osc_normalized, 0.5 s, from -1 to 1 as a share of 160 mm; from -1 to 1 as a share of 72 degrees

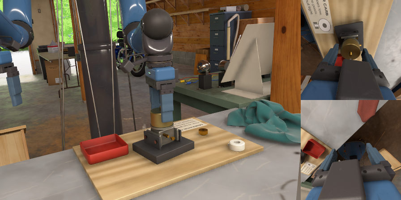R 545 -59 181, 0 0 -100, 0 -100 0, 94. L 482 349 119, 0 0 -100, 92 40 0, 74. Base. Camera 1142 410 334, -96 -13 -26, -11 99 -6

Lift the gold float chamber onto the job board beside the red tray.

[0.000, 0.000, 0.000, 0.000, 0.000, 0.000, -1.00, -0.002, -0.004, -0.019, 0.000, 0.000, 0.000, -0.11, 0.000, 0.000, 0.000]
